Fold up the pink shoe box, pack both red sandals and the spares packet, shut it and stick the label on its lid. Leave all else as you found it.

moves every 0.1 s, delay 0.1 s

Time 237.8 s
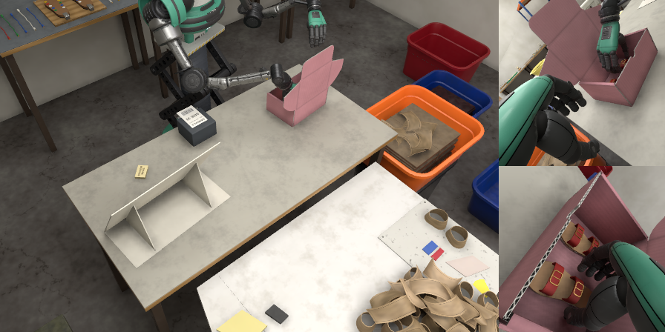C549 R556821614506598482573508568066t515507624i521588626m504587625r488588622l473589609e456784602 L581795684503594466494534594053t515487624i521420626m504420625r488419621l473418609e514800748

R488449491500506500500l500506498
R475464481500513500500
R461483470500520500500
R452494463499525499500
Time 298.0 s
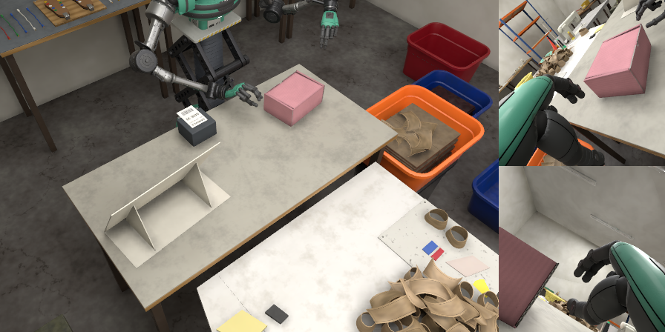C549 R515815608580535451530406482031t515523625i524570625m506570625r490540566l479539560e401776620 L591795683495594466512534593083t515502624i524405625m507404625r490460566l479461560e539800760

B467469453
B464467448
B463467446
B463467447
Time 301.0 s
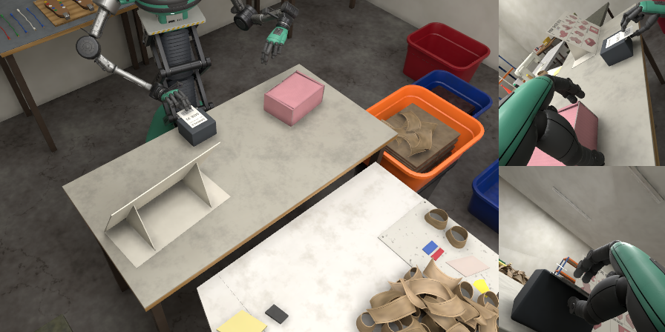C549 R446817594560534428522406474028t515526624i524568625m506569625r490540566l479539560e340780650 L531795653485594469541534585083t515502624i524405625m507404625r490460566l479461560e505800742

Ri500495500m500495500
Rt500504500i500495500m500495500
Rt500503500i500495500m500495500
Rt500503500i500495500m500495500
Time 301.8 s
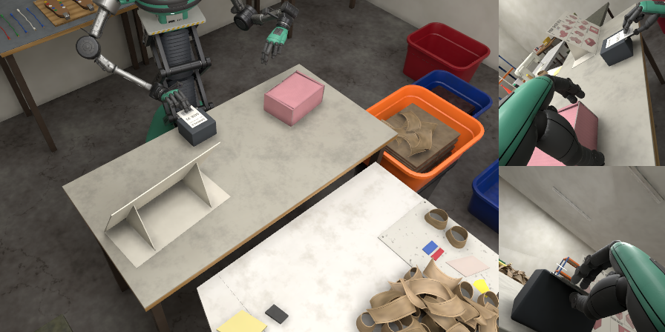C549 R445817594560534428522406474007t515534624i524556626m506556626r490540566l479539560e339780650 L531795653485594469541534585083t515502624i524405625m507404625r490460566l479461560e505800742

Rt500504500i500499499m500495499
Rt500505500m500499499
Rt500506499m500500499
Rt500505500
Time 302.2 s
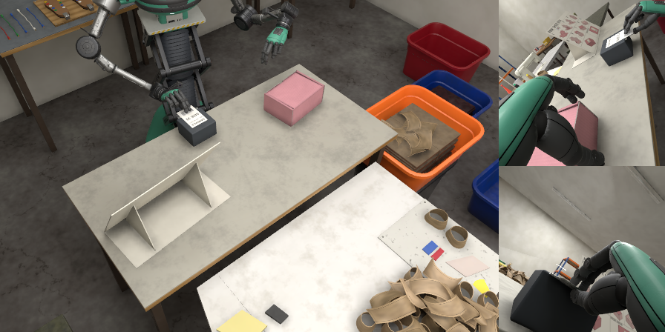C549 R445816594561534428522406474000t515539625i524554625m506554626r490540566l479539560e339780650 L531795653485594469541534585083t515502624i524405625m507404625r490460566l479461560e505800742

Rt500505498i499496499m500496498r500500499l500500499
Rt501510496i498493498m499492497r500500497l500500497
Rt502515493i498490496m499489495l501500497
R500499500i498491497r500500497
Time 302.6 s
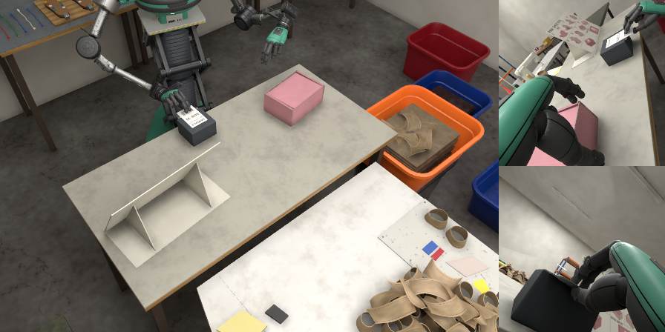C549 R446816594561534428522406474000t515541624i524554625m506553625r490540564l478539558e340780650 L531795653485594469541534585083t515502624i524405625m507404625r490460566l479461560e505800742

R500492500r500500497l501501498
R501483500t501515494m499491496l500500498
R500474500m499492496r500500497l500500498
R499466500i499496498m499495497r500500497l500500498
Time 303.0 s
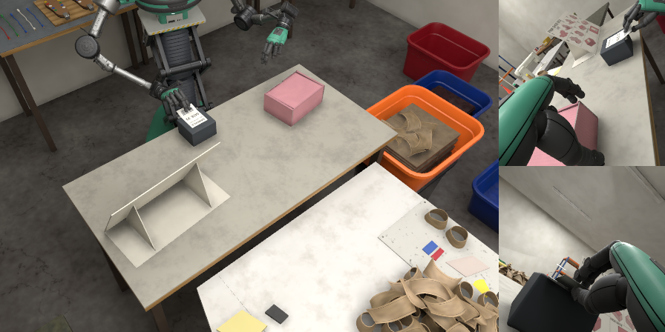C549 R446813594560535428523406473000t515537625i523549624m506548624r490540561l479540555e337779649 L531795653485594469541534585083t515502624i524405625m507404625r490460566l479461560e505800742

R498460501t502521492i499497498m500496498l500501498
R498464503t501518494i499494498r500501497l500501498e488484496
R498463502l500501498
R499466502m499494497
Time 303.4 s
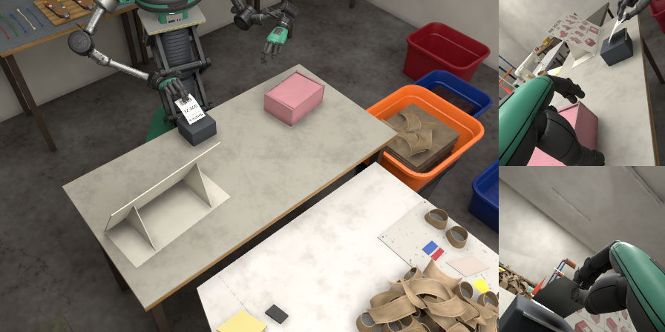C549 R445798595560534428522406474000t516539625i523550624m507549624r491541558l479541553e332772648 L531795653485594469541534585083t515502624i524405625m507404625r490460566l479461560e505799742

R499478502i498494497r499501499l500501499
hold
hold
R500500499r500501499l500500499
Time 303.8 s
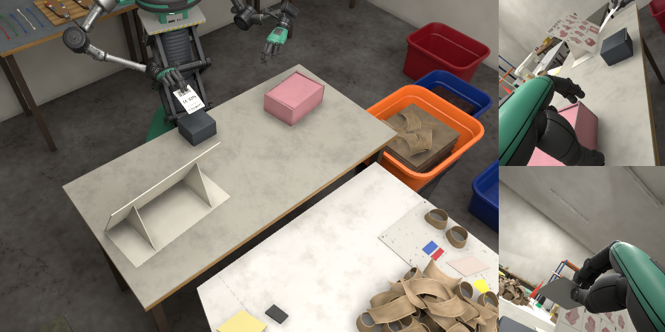C549 R445790595561534428522406474000t515539625i523550624m506549624r490542557l478542551e330770648 L531795653485594469541534585083t515502624i524405625m507404625r490460566l479461560e505799742

hold
hold
R523498511500499500500 L492494479505501499500t500494500i500506500m500505500
R545497521500497500500 L484489458509503497500t500488500i500512500m500511500
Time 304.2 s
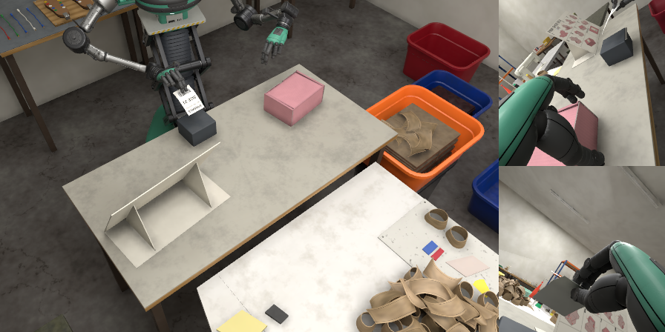C549 R445790595560534428522406474000t515539625i523550624m506549624r490542556l478542551e332772647 L531795653485594470541534585083t515502624i524405625m507404625r490460566l479461560e506799739

R558496525501496500500e541524491 L481486447512503496500t500488500i500512500m500512500
R558496525501496500500e544521492 L481487447512503496500t500488500i500512500m500512500
R557495526500496500500e546519495 L480486448512503496500t500489500i500512500m500512500
R556495527500496500500e548518499 L480485448511503496500t500489500i500512500m500512500
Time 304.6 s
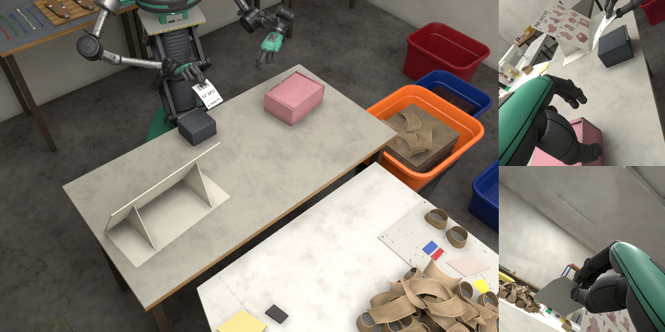C549 R469789606564534432523406475000t515539625i523550624m506549624r490542556l478542551e350781645 L523790632489599487546517587054t515488624i524420625m507418625r490460566l479461560e514789719

R555495527500496500500e549515501 L479485448511502496500t500490500i500512500m500512500
R556496527501496500500e550512503 L481487451510502496500t500491500i500512500m500512500
R556496527500496500500e551509505 L488491468507502497500t500490500i500512500m500513500
R553495525500496500500e548506506 L495496488t500490500i500506500m500511500
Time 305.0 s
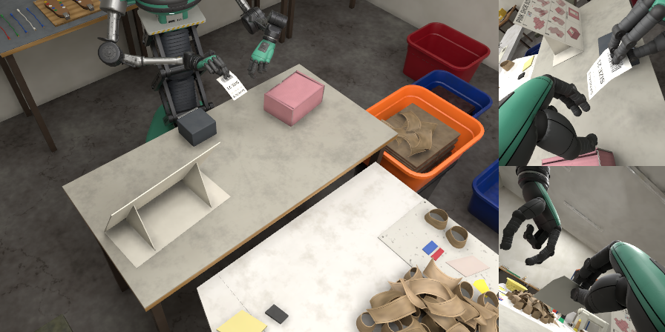C549 R489787615567534435524406476000t515539625i523550624m506549624r490542556l478542551e366786645 L516784614493600501550502587030t515477624i524433625m507432626r490460566l479461560e514779702

R534496517 Lt500489500i500506500m500506500
Lt500498499i500503499m500502499
Lt501490497i499508498m499506497r500499498l500499498
R498500499 Lt500498500i500501500m500501500r500500501l500499500
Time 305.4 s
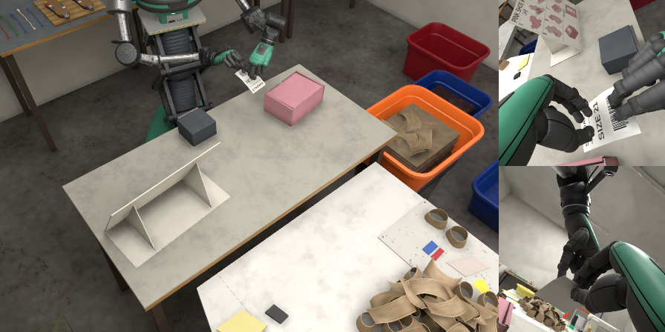C549 R504786623569534437525406477000t515539625i523550624m506549624r490542556l478542551e379787647 L515784612494600504550499586010t515466624i524441625m507442626r490460566l479461560e514776699

Lt500492498i499503499m500504499r500500499l500500499
Lt501486495i499505498m500506497r500500498l501500498
Lt500502500i500499500m500499500r500500501l501500501
Lt500498500i500501500m500501500r499500500l501500500
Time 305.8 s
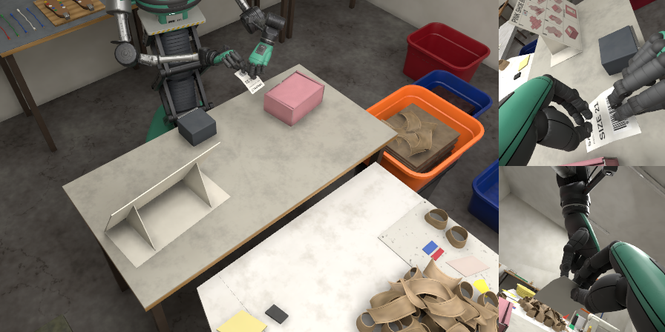C549 R504786622570534437525406477000t515539625i523550624m506549624r490542556l478542551e379787647 L515784611494600504550500586000t516456621i523447624m506448623r490460564l479461558e514776699

R500500500 Lt499507503i501496501m500495502r500500502l500500502
Lt500500501i500499500m500500501
Lt499505501i500497501m500497501r500500501
Lt500503501i500499501
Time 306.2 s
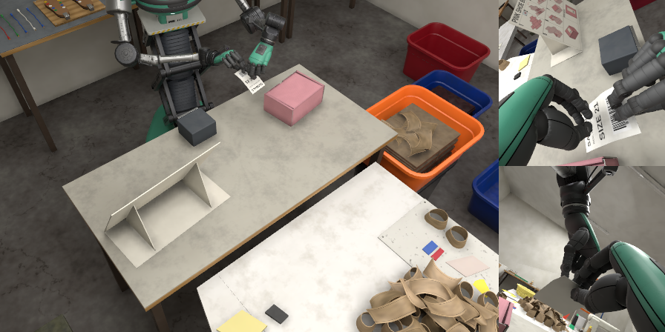C549 R504786622570534437525406477000t515539625i523550624m506549624r490542556l478542551e379787647 L515784611494600504550500586002t515461624i523444624m506444625r490460566l479461559e514776699

B501503500
Ri498493497m499493496r500501500 B505513500
L501500500 B510526500
B516540500
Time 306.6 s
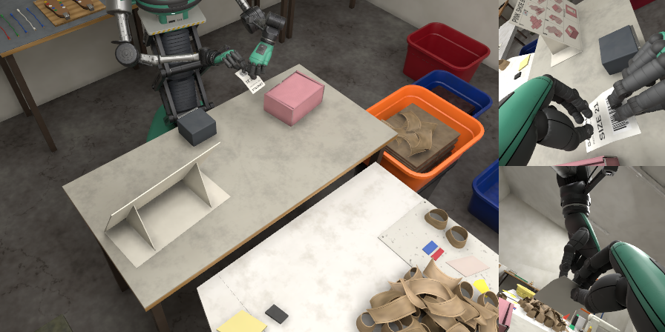C549 R506785622570534437525406477000t515539625i522550624m506549624r490543556l478542551e384787647 L517783612495600504550499586007t515464624i524443625m506443625r490460566l479461560e519776699

B520550500
B523557500
B523558499
B522556499
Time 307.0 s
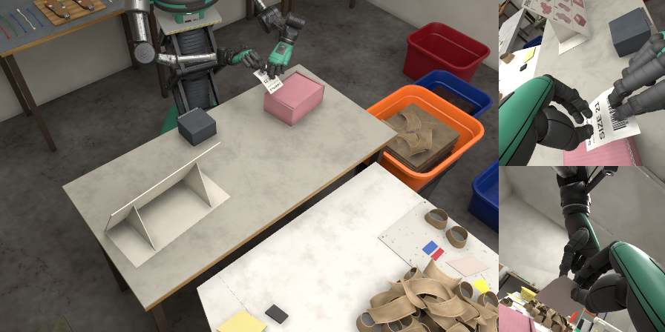C549 R530786623570534437525406477000t515539625i522550624m506549623r490543556l478542551e409787648 L541784613494600504550500586007t515464625i524443625m506443625r490460566l479461560e543776700

B519550500
B516541500
B511529500
B506515500
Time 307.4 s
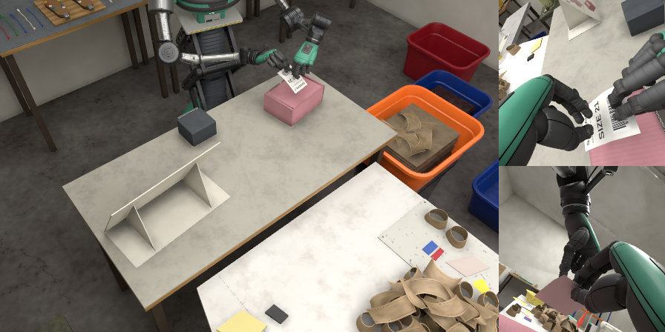C549 R552786624569534437526406477000t515539625i522550624m506549623r490543556l478542551e427787649 L563784614494600504551500586007t515464625i524443625m506443625r490460566l479461560e562776701

hold
hold
hold
hold
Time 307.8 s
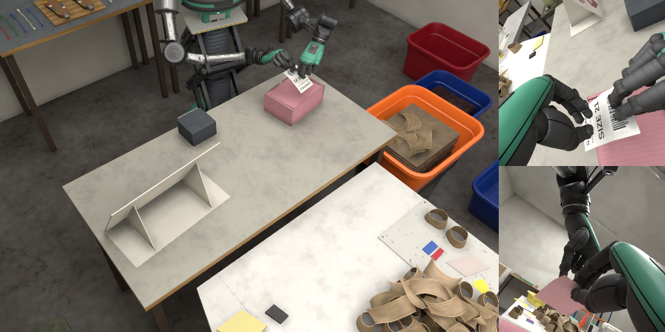C549 R553786624570534437525406477000t515539625i522550624m506549623r490543556l478542551e429787649 L564784613494600504551500586007t515464625i524443625m506443625r490460566l479461560e563776701

hold
hold
hold
hold
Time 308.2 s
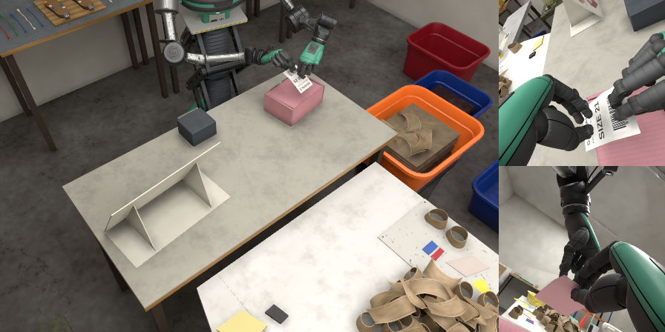C549 R554786624570534437525406477000t515539625i522550624m506549623r490543556l478542551e429787649 L565784614494600504551500586007t515464625i524443625m506443625r490460566l479461560e563776701

R495514499500495500500 L498505500
R492529499500491500500 L498512500
R489533500500491500500 L498515500
R489526504500494500500 L497515500
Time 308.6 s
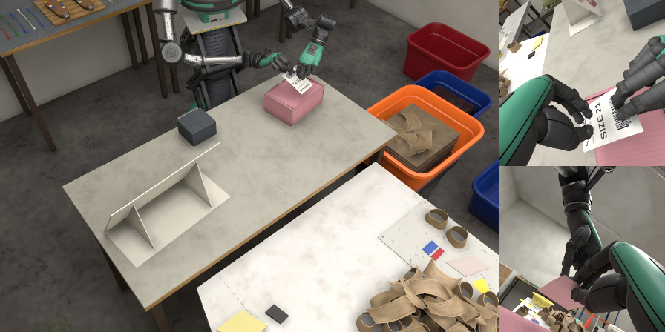C549 R551793624574534442527406479000t515539625i522550624m506549623r490543556l478542551e424787649 L564787613494600504551500586007t515464625i524443625m506443625r490460566l479461560e562778702

R490521506500497500500 L497514500
R492517508 L497514500
R493515507 L498515500
R494513505 L498514500
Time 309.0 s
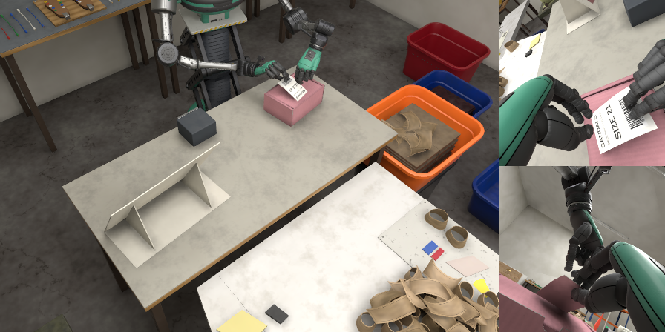C549 R548801627577534446528406480000t515539625i522550624m506549623r490543556l478542551e422788650 L563792613494600504551500586007t515464625i524443625m506443625r490460566l479461560e562780703

R497508502t501516494i499492497 L499508500
R499503501 L499503501
hold
hold
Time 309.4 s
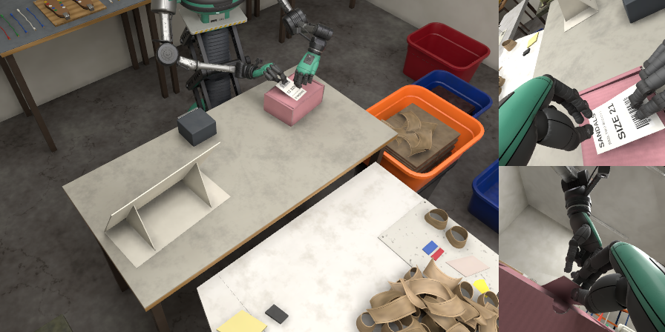C549 R546805628577534445528406480000t515539625i523549624m506549623r490543556l478542551e421789651 L562796613494600504551499586007t515464625i524443625m506443625r490460566l479461560e561782705

hold
hold
R501499501500503500500 L498502501
R502499502501506501500e507504505 L496505503
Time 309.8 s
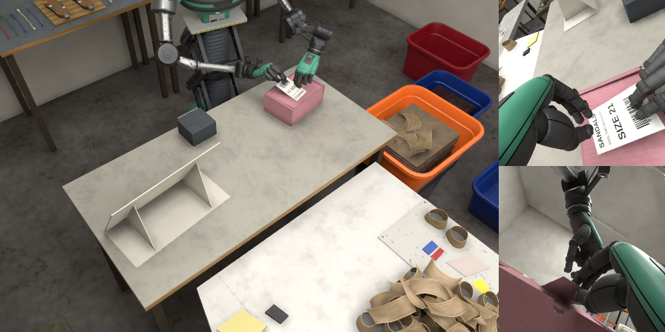C549 R546805628576534445528406480000t515539625i523549624m506549623r490543556l478542551e421789651 L562796614494600504550500586007t515464625i524443625m506443625r490460566l479461560e561782705

R503500501505506506500 L495506504
R503499499510503511500 L496506505
R503499498513501514500 L496506504
R503499497513500514500e499494492 L495506504
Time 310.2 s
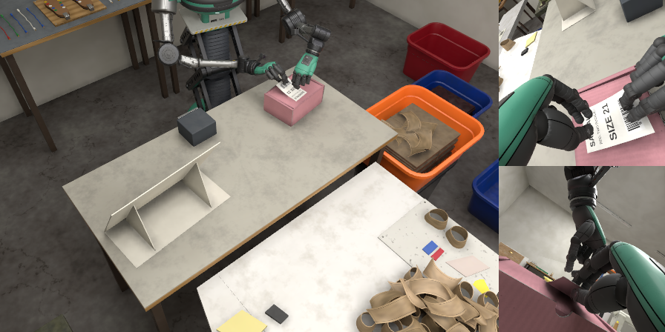C549 R547805628567550445538413467000t515539625i523549624m506549623r490543556l478542551e421790652 L560799615494600504550500586007t515464625i524443625m506443625r490460566l479461560e560784707

R503499497513500514500 L495507504
R503500497512500514500 L496506504
R502500499508499509500 L497503503
hold
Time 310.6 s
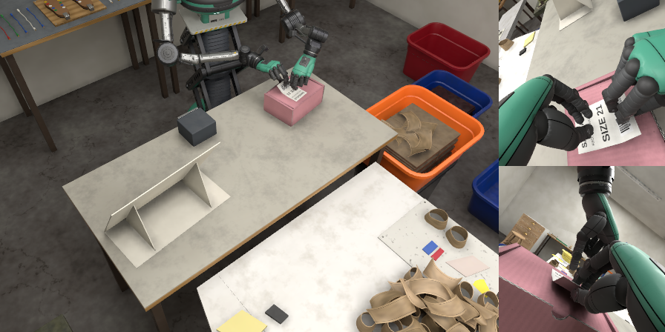C549 R548806627557568454551427456000t515538625i523549624m506549623r490543556l478542551e422788649 L559801617494600504550499586007t515464625i524443625m506443625r490460566l479461560e560786708

R500500500501500501500 L500500500
hold
hold
L498507502
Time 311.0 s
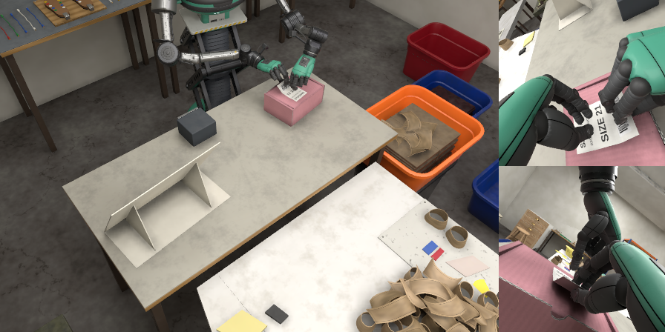C549 R548806627556570455553428455000t515538625i523549624m506549623r490543556l478542551e423787648 L559801617494600504550499586007t515464625i524443625m506443625r490460566l479461560e559786709

L496515503
L497516503
L499512501
L500510500
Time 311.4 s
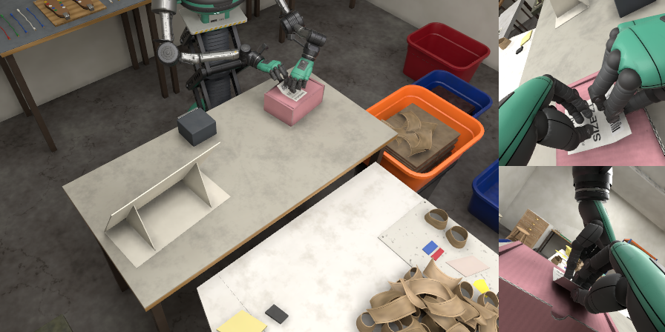C549 R548806627556570455553428455000t515538625i523549624m506549623r490543556l478542551e423787648 L558807618494600504550499586007t515464625i524443625m506443625r490460566l479461560e558788711

L500509500
L499507501
L499507501500500500500t499500500
L500506501m500499501
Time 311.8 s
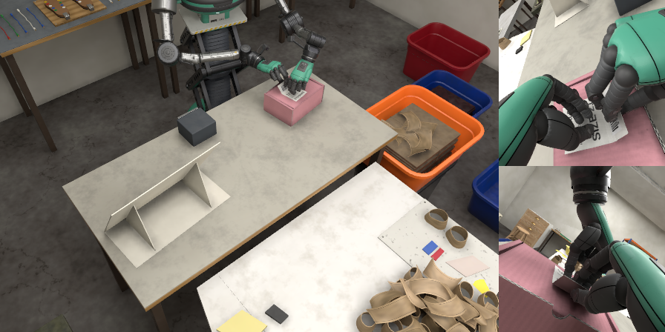C549 R548806627556570455553428455000t515538625i523549624m506549624r490543556l478542551e423787648 L558808617495600503550500586006t516464625i523443625m506443624r490460566l479461560e558789711

hold
Rt501513496i499494498m500495498 Lt498499500i500499500
Rt500504499i499498499m500498499 Lm500498502
Rt500499500i500501500m500501500 L500507501
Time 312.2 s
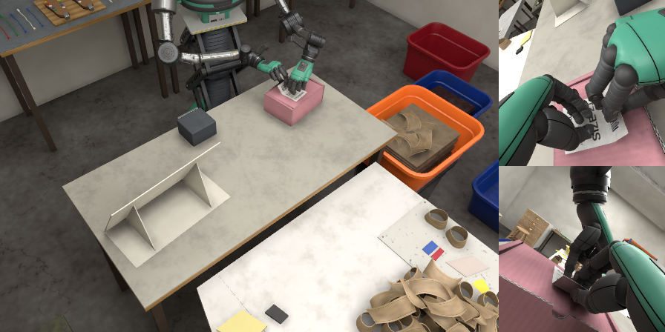C549 R548806627556570455553428455000t515538625i523549624m506549624r490543556l478542551e423787648 L558808617495600503551500586007t516464625i523443625m506443624r490460566l479461560e558789711

R500497501t500499500i500502500m500502500
Rt500499500i500503500m500503500
Rt500499499i500503500m500503500 Lm500497502
R500498500t500496499i500507500m500507500r500499501l500499501 Lt498498499
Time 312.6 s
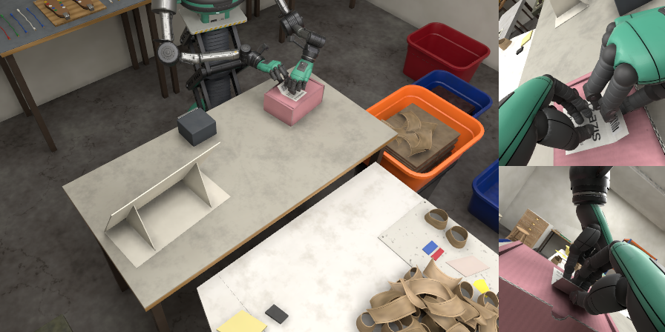C549 R548806627556570455553428455002t515534626i523551624m506551624r490543556l478542551e423787648 L557808617495600503551500586007t516464625i524442625m506444624r490460566l479461560e558789712

R500498500t500494498i501510501m500510501r500500503
R499497501i501509501r500499504l500499504 Lm501496503
R497497503m500506501r500497505 Lt498499499
R494496506r500498506l501499506
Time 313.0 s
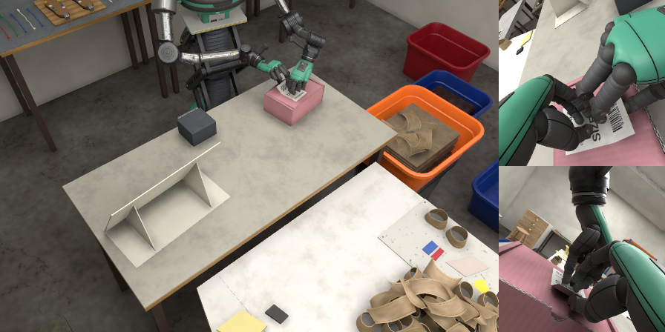C549 R548806627556569455553428455018t515528624i524561625m506561625r490542559l478540553e423787648 L557808617494600503551500586005t515463624i523442625m506444624r490460566l479461560e558789712

R491494509t500502499i500501500r500500504 Lm500494503
R489493510r500501503l501499504 Lt499501500m500493504
R485492513t500503499r500500502 Lt500501501m500492505
R480491512t499504499e482497498 Lm500491505
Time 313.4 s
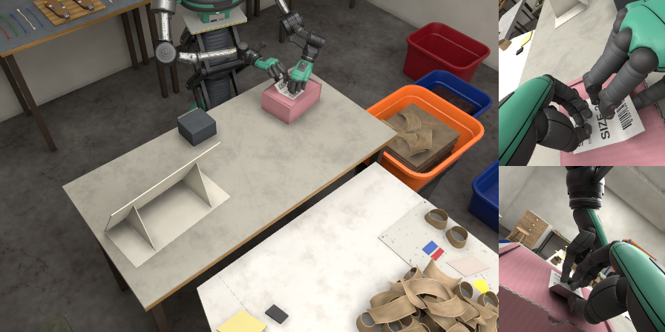C549 R544804631556569455553428455021t515526624i524562625m506563625r490541565l479539559e419787648 L557808618494600503551501586004t514463623i523443625m506446624r490460566l479461560e558789712

R471488500t499505499l500500501e471491494 Lt500501501i501499501
R462486484t499506498e461484491 Lm500490505
R456486473t499507498e454480491 Lt498503501m501490504
R455486468e453476493
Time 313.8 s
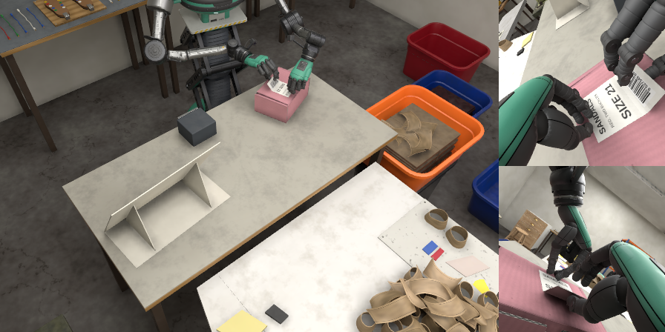C549 R530799626557569455552428455017t516530623i524562625m506563625r490541566l478539560e405782646 L557807618494600502551501586006t514463624i524443626m506442626r490460566l479461560e558789712

R457489467t499503500e454474496 Lt500501500
R459489467500500500500t500499501e457473499
R459490467e458473503 Lt501500500i499499500m500494503
R461491469e463474505
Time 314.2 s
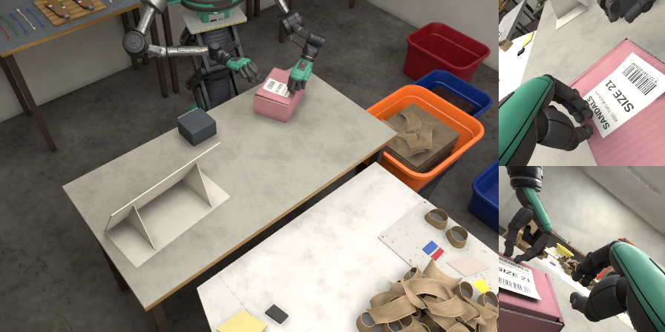C549 R512795614557569455552428455016t515532624i524562625m506563625r490541566l478539560e387771646 L557807618494600502551501586007t515464624i524443626m506441626r490460566l479461560e558789712

R475494480 L502510500i499499500
hold
R501500498
hold
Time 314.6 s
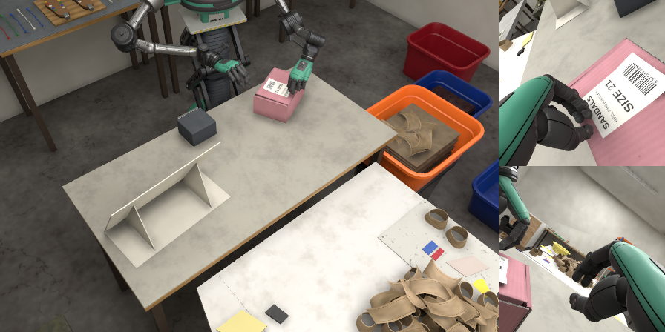C549 R505793609557569456552428455016t515532624i524562625m506563625r490541566l478539560e381767647 L557807617494600502551501586007t515464624i523443625m506442626r490460566l479461560e558789712

Lm500495503
hold
R502501498 Lt501501500
R503502497 Li501498501
hold
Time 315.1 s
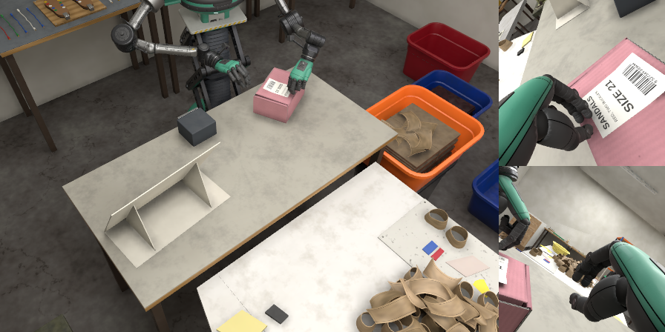C549 R506793609557569455552428455016t515532624i524562625m506563625r490541566l478539560e381767647 L557807617495600502551501586007t515464624i523443625m506442626r490460566l479461560e558789712

Lm500495502
Lt501500500
hold
L500506500502491500500m500496502
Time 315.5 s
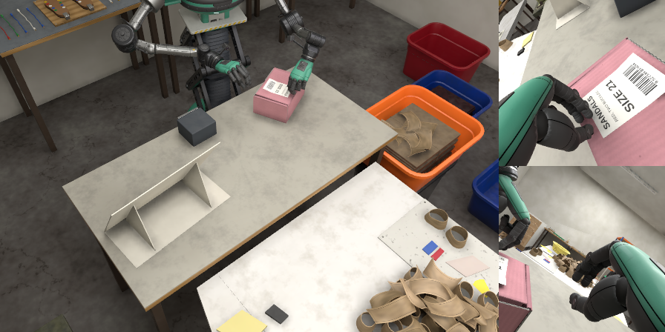C549 R506793608557569455552428455016t515532624i524562625m506563625r490541566l478539560e381767647 L557807617494600502551501586007t515464624i524443625m506442625r490460566l479461560e558789712

L498498498502475500500
L496491497501471500500
L494487499500482500500i500499500m500498502
L489488504t499500500i500501499m500503499
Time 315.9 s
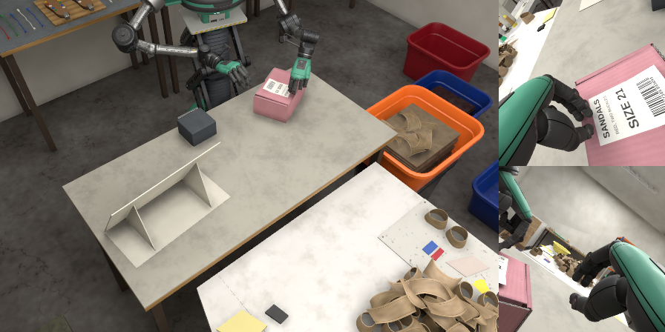C549 R506794608557569456553428454016t515532624i524562625m506563625r490541566l478539560e381767647 L556805617493600502523500597010t516464624i524441626m506438627r490460566l479461560e556792714

L484494508m500504498
L484502508m500504498
L489509505
R500500500 L495514502
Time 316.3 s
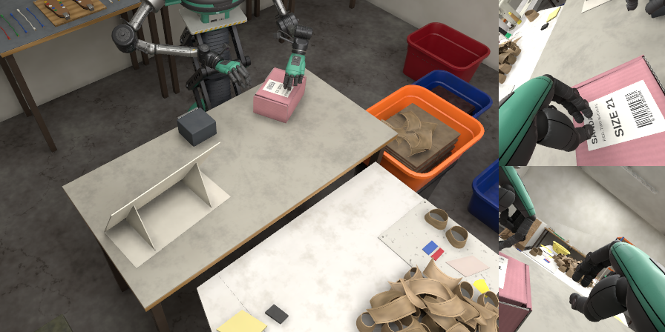C549 R506794608557569455552428455016t515532624i524562625m506563625r490541566l478539560e381767647 L550805619494600502522500598007t515464624i524442625m506442626r490460566l479461560e554794716

L499515500
L500512500
hold
L500503501
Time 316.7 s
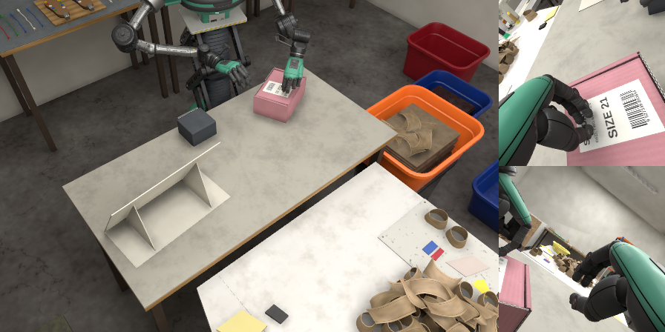C549 R506793608557569455552428455016t515532624i524562625m506563625r490541566l478539560e381767647 L550808619494600501522500598007t515464624i524442625m506444624r490460566l479461560e553794717

L501496501m500498501
L496490503e497500497
L489486506
L475488512m500501500
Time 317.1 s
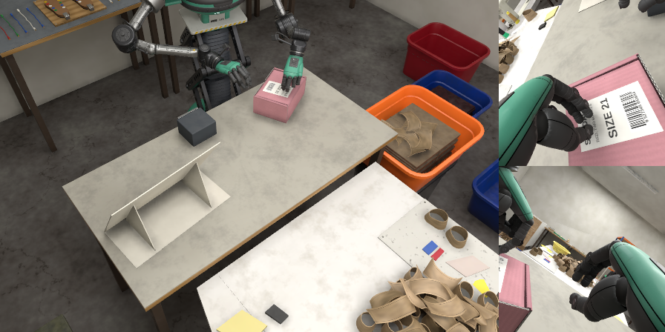C549 R506794608557569456553428454016t515532624i524562625m506563625r490541566l478539560e381767647 L549805620494600502522500598007t515464624i524442625m506442625r490460566l479461560e553794717

L462494518m500501500
L462501517
L474509512
L488514505
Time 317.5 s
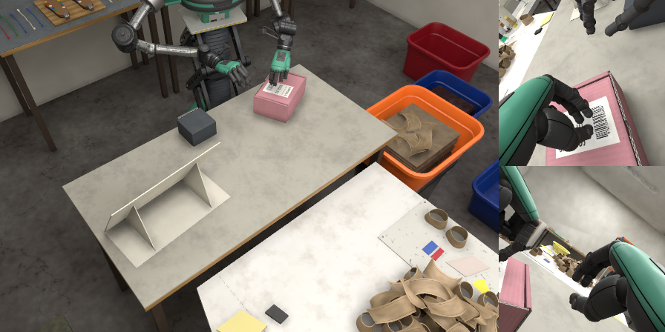C549 R506793608557569456552428455016t515532624i524562625m506563625r490541566l478539560e381767647 L534805627494600502522500598007t515464624i524442625m506443625r490460566l479461560e548798721

L497515502
L500511500
L500506500
hold
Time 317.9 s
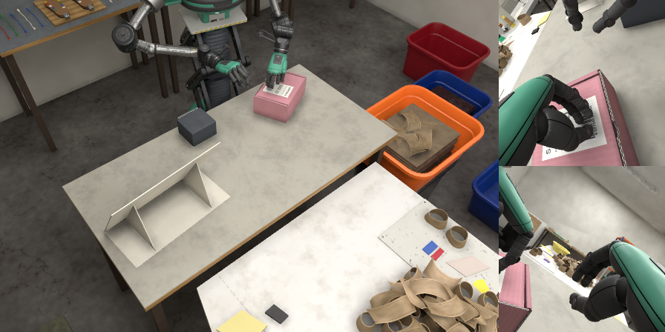C549 R506793608557569455552428455016t515532624i524562625m506563625r490541566l478539560e381767647 L533808627494600501522500598007t515464624i524442625m506444624r490460566l479461560e547799723

Lm500498501
hold
Rt500493500i500507500m500507500 L501498501t501506500i500494500m500491501
Rt500487500i500513500m500512500 L501486501t501514500i500488500m500483501
Rt500486500i500514500m500514500 L503475506t500518500i500484500m500477500
